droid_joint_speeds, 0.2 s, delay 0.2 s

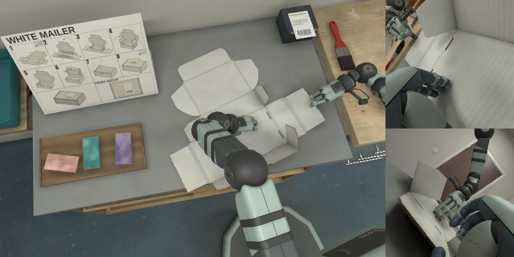R joints 68 44 63 48 -36 -79 -100, 504 -230 36, 4 62 -78, -10 78 62, 21, tips 14 14 90, 14 60 91, 5 36 62, -8 34 55. L joints 100 -10 -13 64 -58 -18 -58, 521 34 13, 2 -3 -100, 8 100 -3, 81, tips 13 9 102, 18 -89 104, 3 -89 105, -11 -90 102. Torso joints 789. Base. Camera 306 310 1006, 29 -12 -95, -40 -92 -1

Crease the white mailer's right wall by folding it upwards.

[0.34, 0.07, -0.40, 0.39, -0.10, 0.33, 0.09, 0.83, 0.001, 0.015, -0.001, 0.003, -0.010, -0.003, 0.000, 0.000, -0.005, 0.000, 0.000, -0.005, -0.01, 0.00, 0.00, -0.01, 0.00, -0.01, 0.00, 0.00, 0.000, 0.000, 0.000, 0.000, 0.000, 0.000, 0.000, 0.000, 0.000, 0.000, 0.000, 0.000, 0.000, 0.000, 0.000, 0.00]
